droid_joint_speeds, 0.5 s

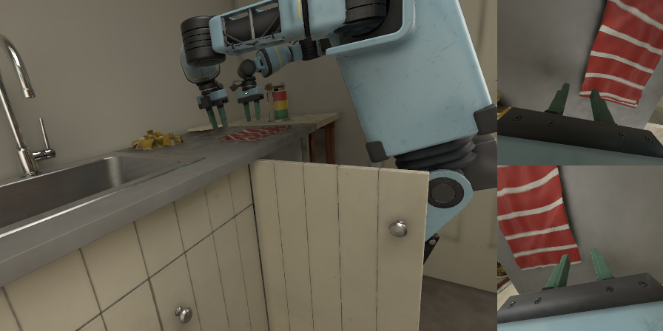R joints 115 27 -107 79 107 -77 -38, 544 -143 961, -10 11 -99, 99 -6 -11, 40. L joints 107 17 -93 69 98 -85 -41, 558 75 965, -11 -10 -99, -99 5 10, 40. Torso joints 467. Base. Camera -70 836 1064, 54 -80 -26, -84 -53 -12

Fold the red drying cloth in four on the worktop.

[0.07, 0.03, 0.02, 0.07, -0.02, -0.02, 0.05, 0.63, 0.09, 0.04, -0.03, 0.08, 0.03, 0.02, 0.05, 0.63, -0.002, 0.000, 0.000, 0.000]
